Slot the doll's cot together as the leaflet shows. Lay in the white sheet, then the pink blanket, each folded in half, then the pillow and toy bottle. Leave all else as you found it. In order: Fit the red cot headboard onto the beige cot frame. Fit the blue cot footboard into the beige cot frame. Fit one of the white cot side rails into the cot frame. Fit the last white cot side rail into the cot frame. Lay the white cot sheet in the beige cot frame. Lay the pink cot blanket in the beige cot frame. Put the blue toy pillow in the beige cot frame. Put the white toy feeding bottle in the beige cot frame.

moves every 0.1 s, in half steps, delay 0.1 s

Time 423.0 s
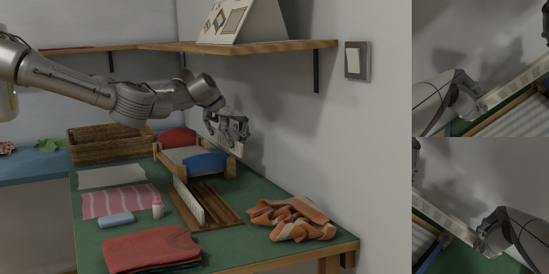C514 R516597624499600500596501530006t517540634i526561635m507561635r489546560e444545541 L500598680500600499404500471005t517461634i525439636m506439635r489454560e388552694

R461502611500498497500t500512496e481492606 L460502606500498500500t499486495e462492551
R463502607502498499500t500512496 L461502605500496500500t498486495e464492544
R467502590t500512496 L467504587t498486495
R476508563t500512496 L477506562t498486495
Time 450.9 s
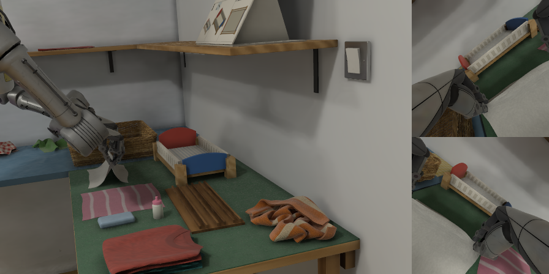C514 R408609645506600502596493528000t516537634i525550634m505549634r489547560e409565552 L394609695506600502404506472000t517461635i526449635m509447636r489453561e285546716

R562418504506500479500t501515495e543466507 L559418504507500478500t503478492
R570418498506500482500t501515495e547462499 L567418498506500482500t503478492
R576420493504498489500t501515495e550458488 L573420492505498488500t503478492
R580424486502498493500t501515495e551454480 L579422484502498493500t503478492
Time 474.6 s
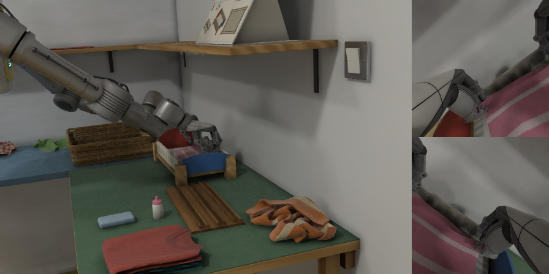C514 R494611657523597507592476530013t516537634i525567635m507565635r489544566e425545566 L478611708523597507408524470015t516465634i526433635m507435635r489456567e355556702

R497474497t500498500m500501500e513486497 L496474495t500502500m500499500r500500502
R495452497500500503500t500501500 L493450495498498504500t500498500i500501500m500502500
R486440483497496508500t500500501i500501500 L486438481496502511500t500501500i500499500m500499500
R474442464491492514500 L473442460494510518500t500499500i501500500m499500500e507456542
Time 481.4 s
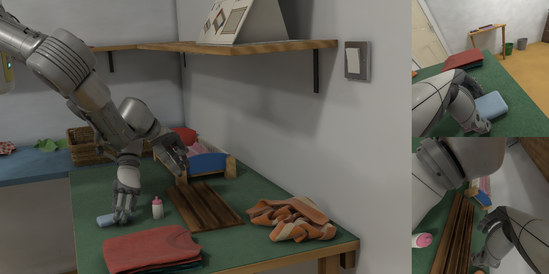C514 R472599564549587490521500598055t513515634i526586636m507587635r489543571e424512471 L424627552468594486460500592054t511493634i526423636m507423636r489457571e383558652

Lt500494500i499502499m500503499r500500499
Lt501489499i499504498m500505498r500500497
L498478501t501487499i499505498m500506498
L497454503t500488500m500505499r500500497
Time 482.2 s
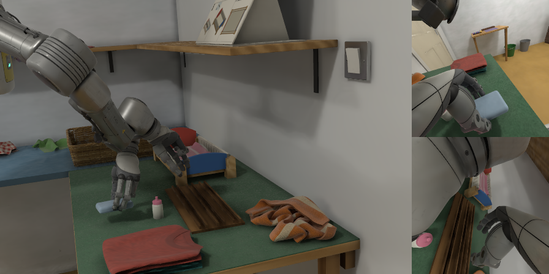C514 R472599564549587490521500598055t513515634i526586636m507587635r489543571e424512471 L425616554470594485456500590051t512492634i525425635m507425636r489457566e384556659

R462502490 L515448569500460500500t500487500r500499497
R425506478 L515450572498460501500t500487500i500507499r500499497
R404510469e459512464 L515458572498460501500t500487500
R402512469e460510466 L516466573500460500500t500487499r500499498
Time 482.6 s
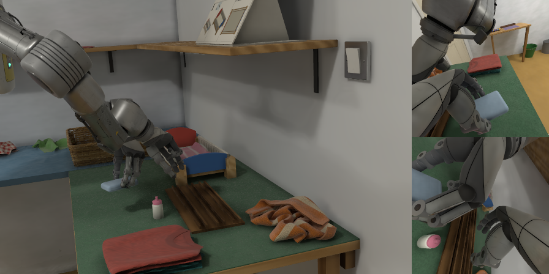C514 R465599562549587490521500598055t513515634i526586636m507587635r489543571e421513468 L428604567474594478435500576051t512492634i526425635m507425636r489455562e378558672

R406516471498502501500 L516476571500460500500t500487499i499506499
R412520475 L519480568500460500500t500487500m499505498r500498499
R440524486i501501500 L519486565500460500500t501486500i499504499
R473526494 L515494566501460502500t501486500i499505499
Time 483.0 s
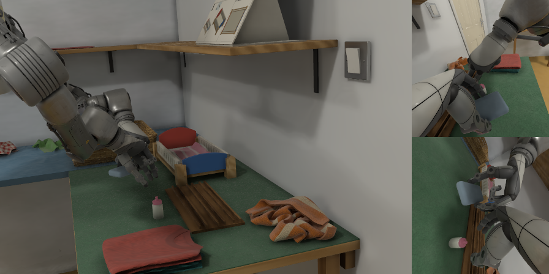C514 R447603556548587489523500597055t513515634i525586636m507587635r489543571e412516461 L432599581482594471417501555051t511493634i526426636m507426636r489454560e367563680

R494518500 L514498565501460502500t501486499
L515500566502460499500t500486499
L514500568502460499500t500487499
L512498566500460500500t500487500m500506498
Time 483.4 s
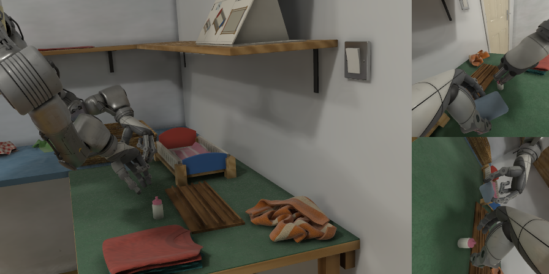C514 R444607555548587489522500597056t513515634i526587636m507587635r489543571e410519461 L436598594490594467405500530051t512492634i526425636m506425635r489453560e358567682

L514498565500460500500t500487500
L515500566500460500500t500487500
L515500566500460500500t500486499
L514500565501460502500t500486499e475512490
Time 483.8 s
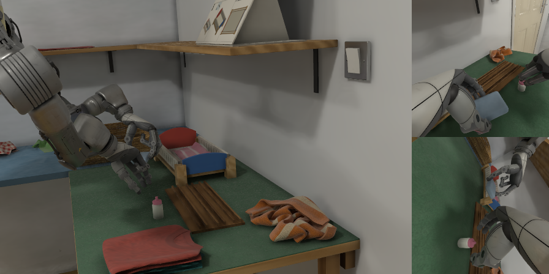C514 R443606555548587489522500597056t513515634i526587636m507587635r489543571e410519461 L440597607500594465400501502051t512492634i526425636m507425635r489453560e349571682

L514500565503458500500t500487499e480510489
L514500565502458499500t500487499
L514500565502460499500t500487500
L515500563500460500500t500487500
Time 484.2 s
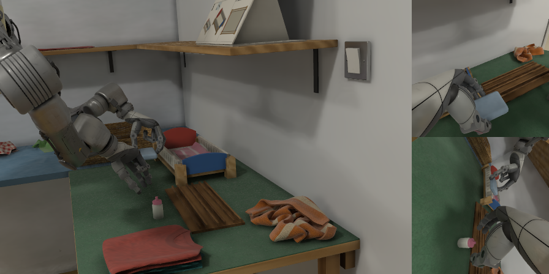C514 R444606555548587489522500597056t513515634i526587636m507587635r489543571e410519461 L444597620510594466404500473051t512492634i526425636m507425635r489453560e344573680

L515500563501460502500t500487500
L514500565501460502500t500486499
L515498563500460500500t500486499
L515498563500458500500t500487499e507504483
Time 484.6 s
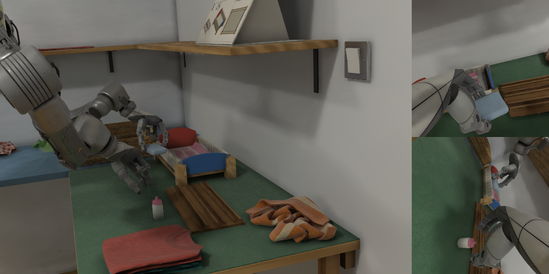C514 R444606555548587489522500597056t513515634i526587636m507587635r489543571e410519461 L448597634518594470415500448051t512492634i526425636m507425635r489453560e342576676

L515500563503458500500t500487500
L517500565503460500500t500487500i500507498
L515500563500460500500t500487500
L515498563500460500500t500487499
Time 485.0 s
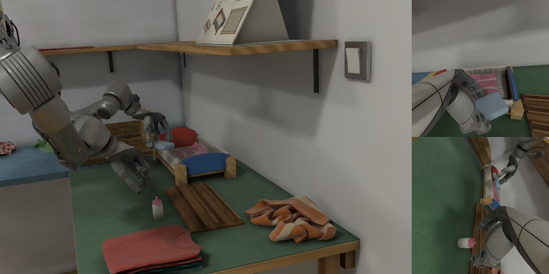C514 R444606555548587489522500597056t513515634i526587636m507587635r489543571e410519461 L451597645525594476431500428051t512492634i526425636m507425635r489453560e343576673

L517498562500460500500t500486499i499506499
L517498562501460502500t500487499e534488502
L516498561501460502500t500487500e540482518
L517498565503460500500t500487500e539482514
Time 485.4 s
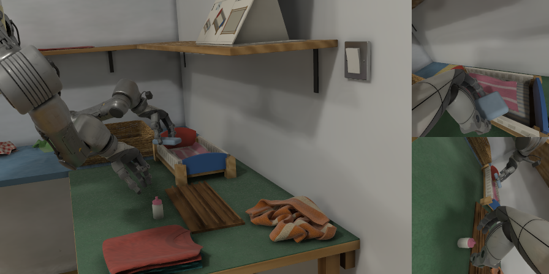C514 R444606555548587489522500597056t513515634i526587636m507587635r489543571e410519461 L455596660531594484456499410051t512492634i526425636m507425635r489453560e348576670

L517498565500460500500t500487500e537486497
L515496563500460500500t500486499e539486487
L516496561500460500500t500486499e542484487
L516498561501460502500t500487499
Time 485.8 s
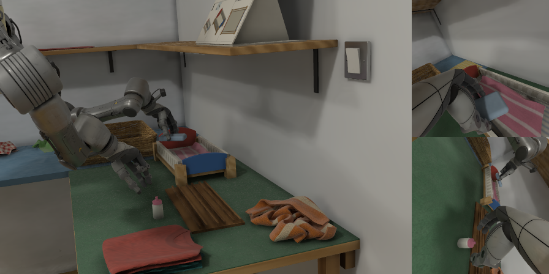C514 R444606555548587489522500597056t513515634i526587636m507587635r489543571e410519461 L459596672534594492480499402051t512492634i526426636m507426635r489453560e355573671

L517496562502460499500t500487500
L517496562502460499500t500487500
L518498564500460500500t500487500
L517500562500462500500t500486499
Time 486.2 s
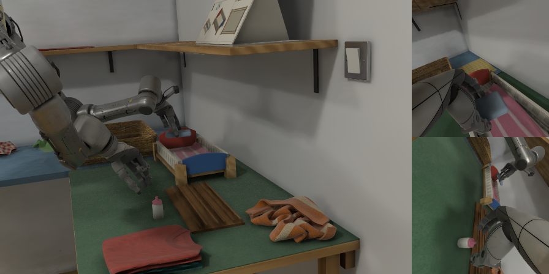C514 R444606555548587489522500597056t513515634i526587636m507587635r489543571e410519460 L463596687535594503512499401051t512492634i526426636m507426635r489453560e363569669

L514508559500472500500t500486499
L512516553t500487499
L507514536502496499500t500487500
Lt500487500
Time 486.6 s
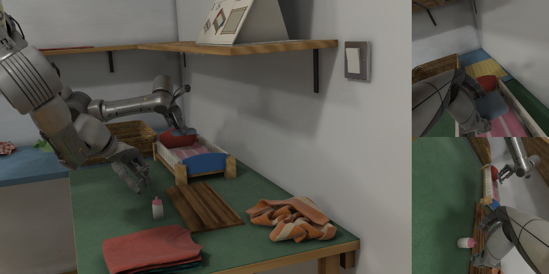C514 R444606555548587489522500597056t513515634i526587636m507587635r489543571e410519460 L467598699533594510531499405051t512492634i526426636m507425635r489453560e371564669

Lt500487500
L497496500500500500500t500486499
R500502503 L498500501t500486499
R509516513 L498524504501500502500t500487499e504496505
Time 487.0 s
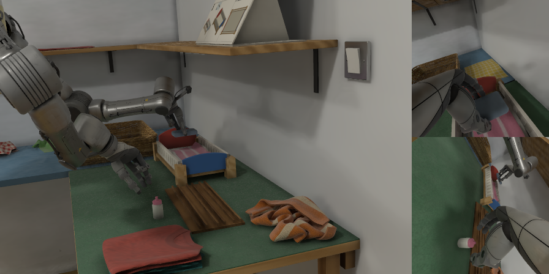C514 R443606555548587489522500597056t513515634i526587636m507587635r489543571e410519460 L467599700533594510531500405051t512492634i526426636m507426635r489453560e371564670

R521536524502498499500 L500550506t500487500
R526548520 L500564506t500487500
R523554509 L500562503t500487500
R520552499e500532518 L497546500t500486499
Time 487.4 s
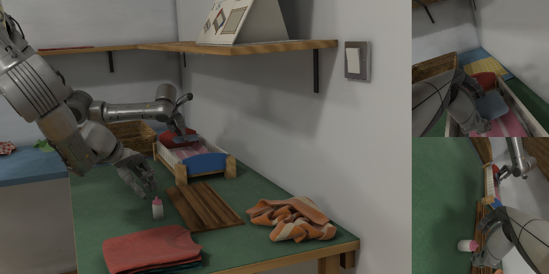C514 R447613558549587490521500598056t513515634i526587636m507587635r489543571e411525464 L468607701532594511531501405051t512492634i526426636m507426635r489453560e371564669

R519552497t500501500i500498500m500499500 L496526501t500489500i499505499m500505499
R515540495t501505500i500495500m500495500 Lt500496500i500502499m500502499
R509526498i500495500 Lt500501500i500499500m500499500
R503510500t501504500i500495500m500495500
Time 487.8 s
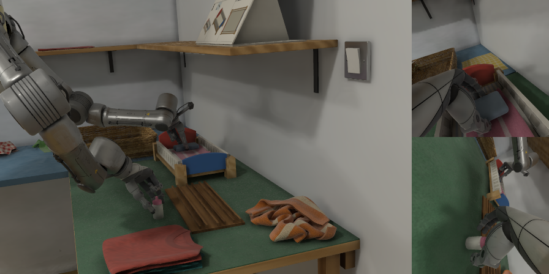C514 R451623558549587490521500598054t513516634i526586636m507586635r489543571e410531467 L468614701532594511531500405051t512492634i526425636m507425635r489453560e371564668

Rt501504500i500495500m500495500 L497496500t500501500i500499500m500499500
R498500501i500495500m500495500 Li500499500m500499500
Rt500503500i500495500m500495500 L497496500t500502500i500497500m500497500
Rt501503500i500494500m500495500 L498496501t499505500i500493500m500492500r500501503
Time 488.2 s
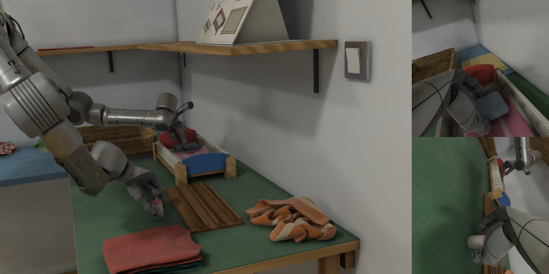C514 R452625557549587490521499598040t514522634i526578636m507578635r489543571e410532467 L468614701532594511531500405055t511494634i526424636m507424635r489453560e371564668

Rt501503500i500494500m500495500 L497496503t499507500i500487500m500486500r500501505
Rt501504500i500494500m500495500 L497496503t499505500i500485500m500485500r500501506
Ri500494500m500495500 Lt500501500r500501506
Rt501503500i500494500m500495500 Lt500498500r500501505
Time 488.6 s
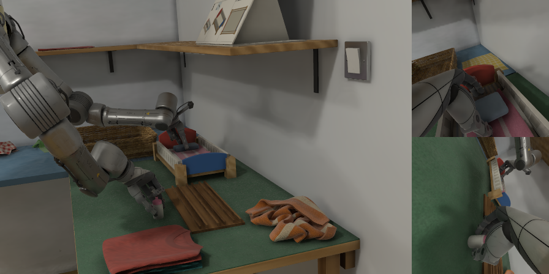C514 R452625557549587490521499598030t514525634i526571636m507572635r489543571e410532467 L468613701532594511531500405074t510501634i526411636m507410636r489454565e371564668

Rt500500501i500494500m500495500 Lt501497500r500502504
Rt500501500i500498500m500499500 Lt501497500
Rt501507499i499498499m500499499r500500499 Lt501497500
Rt501512497i499497498m500498498r500500497 Lt501497500r500500501
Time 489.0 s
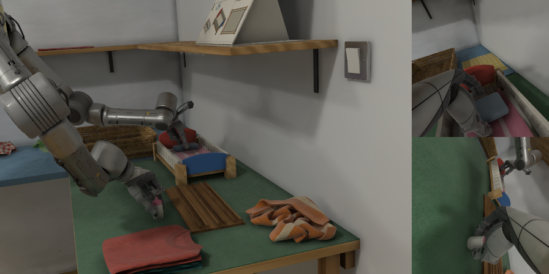C514 R452625557549587490521499598026t514525635i526566636m507568636r489543571e410532467 L468613701532594511531500405076t511498634i526406636m507406635r489456571e371564668

Rt501513497i499495498m500496498 Lt501497500
Rt501511497m500495498r500500497 Lt500497500
Rt501511498i499492498m499493498r500500497 Lt500497500
Rt501511498r500500497
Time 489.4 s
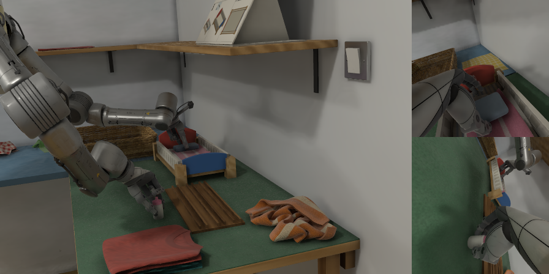C514 R452625557549587490521499598024t515528634i526567636m507569635r489543568e410532467 L468613701532594511531500405073t511495634i526406636m507406635r489456571e371564668

Rt501512498r500500497
R498496501t501513497i499494498m500495498r500501497 L497496500
R498478501t501513497r500501497 L497476500
R498454501t501513497r500501497 L496450501
